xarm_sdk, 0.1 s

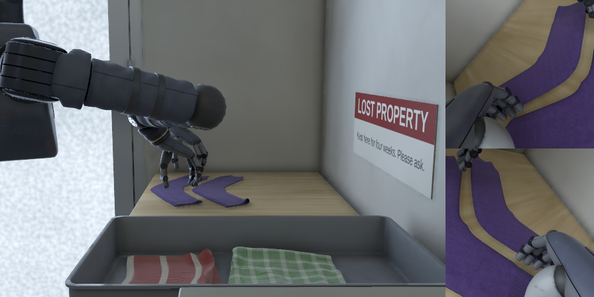R 470 68 52, 1 0 -100, 100 -5 1, 58, tips 15 10 124, 21 83 126, 4 84 125, -13 84 122, -27 86 109. L 590 279 51, 0 0 -100, -69 73 0, 59, tips 15 -10 124, 21 -84 125, 4 -83 125, -13 -84 122, -28 -86 109. Base. Camera -65 -1179 355, 47 87 -15, 88 -47 0
right.set_servo_cartesian([470.1, 68.2, 51.5, 179.6, -0.1, 87.1])
right.set_gripper_position(517)
right.move_thumb(15.2, 9.9, 124.4)
right.move_index(20.6, 82.8, 125.6)
right.move_middle(4.2, 83.8, 125.1)
right.move_ring(-12.6, 83.9, 121.6)
right.move_little(-27.3, 86.1, 108.8)
left.set_servo_cartesian([590.3, 279.2, 51.2, 180.0, 0.2, -136.7])
left.set_gripper_position(520)
left.move_thumb(15.2, -9.6, 124.0)
left.move_index(20.9, -83.5, 125.3)
left.move_middle(3.8, -83.0, 125.5)
left.move_ring(-12.7, -84.0, 121.6)
left.move_little(-27.8, -85.7, 109.3)
base.move(0.0, 0.0, 0.0)

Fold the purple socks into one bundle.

right.set_servo_cartesian([470.5, 68.8, 29.5, 179.7, -0.1, 87.1])
right.set_gripper_position(516)
right.move_thumb(15.2, 10.0, 124.5)
right.move_index(20.5, 82.9, 125.6)
right.move_middle(4.5, 83.4, 124.6)
right.move_ring(-12.2, 84.2, 121.2)
right.move_little(-27.2, 86.2, 108.7)
left.set_servo_cartesian([590.2, 279.6, 29.1, 180.0, 0.2, -136.7])
left.set_gripper_position(522)
left.move_thumb(15.1, -9.9, 124.0)
left.move_index(21.3, -83.7, 125.4)
left.move_ring(-12.0, -83.4, 121.5)
left.move_little(-27.2, -85.5, 108.8)
